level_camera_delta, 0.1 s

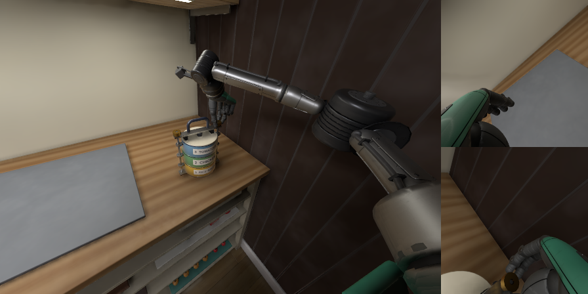R 6 265 525, 0 100 0, 50 -1 86, 22, tips 13 27 125, 24 64 125, 6 63 125, -10 42 56, -22 41 51. L -438 148 117, 0 100 0, 52 0 -85, 96, tips 15 12 123, 21 -106 124, 4 -106 125, -13 -107 122, -28 -104 102. Base. Camera 462, 3 59 81, 100 -5 0

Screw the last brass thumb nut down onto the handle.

R500500500500482500503t500498500i500502500m499502500r501500501l501500500 L500500500500500500500 B500500500
